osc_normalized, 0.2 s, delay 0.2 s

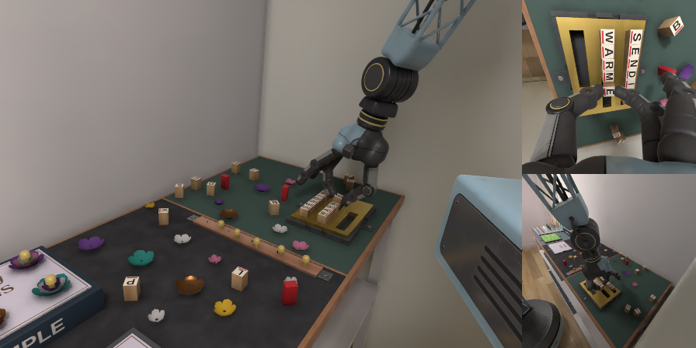R 659 232 57, 10 19 -98, 51 83 21, 14, tips 0 -20 175, 30 95 176, 0 17 177, -30 95 176. Base. Camera -102 374 394, 93 6 -37, 9 -99 6

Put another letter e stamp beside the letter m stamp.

[0.005, 0.015, -0.021, -0.117, 0.055, 0.000, 1.00, 0.000, 0.000, 0.000, 0.000, 0.000, 0.000, 0.000, 0.000, 0.000, 0.000, 0.000, 0.000, 0.000, 0.000, 0.000]
